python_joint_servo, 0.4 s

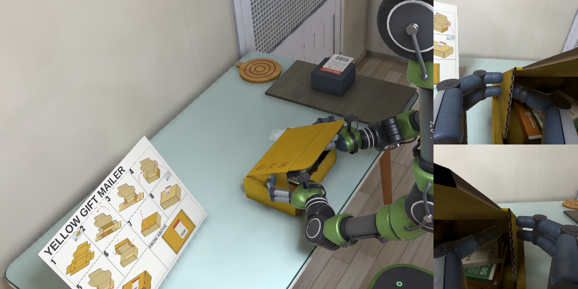R joints -4 -16 65 123 -58 -50, 460 -102 114, 99 16 0, 16 -99 0, 19, tips 0 -14 126, 12 22 130, -12 22 131. L joints -2 -15 65 120 -60 -49, 462 108 116, 99 -17 1, -17 -99 0, 0, tips 0 5 124, 12 -12 130, -12 -12 132. Torso joints 735. Base. Camera -109 933 1114, 51 -56 -65, -81 -57 -14
right.servo_j([-0.072, -0.275, 1.142, 2.139, -1.005, -0.873])
right.gripper.move(0.019)
right.move_thumb(0.000, -0.014, 0.126)
right.move_index(0.012, 0.022, 0.130)
right.move_middle(-0.012, 0.022, 0.131)
left.servo_j([-0.030, -0.270, 1.140, 2.102, -1.041, -0.854])
left.gripper.move(0.000)
left.move_thumb(0.000, 0.005, 0.124)
left.move_index(0.012, -0.012, 0.130)
left.move_middle(-0.012, -0.012, 0.132)
torso.move(0.735)
base.move(0.000, 0.000, 0.000)

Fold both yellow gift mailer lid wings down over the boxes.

right.servo_j([-0.076, -0.338, 1.251, 2.078, -0.934, -0.741])
right.gripper.move(0.027)
right.move_thumb(0.000, -0.022, 0.130)
right.move_middle(-0.012, 0.022, 0.129)
left.servo_j([-0.030, -0.270, 1.140, 2.092, -1.044, -0.841])
left.move_thumb(0.000, -0.003, 0.119)
left.move_index(0.012, 0.002, 0.122)
left.move_middle(-0.012, 0.002, 0.122)
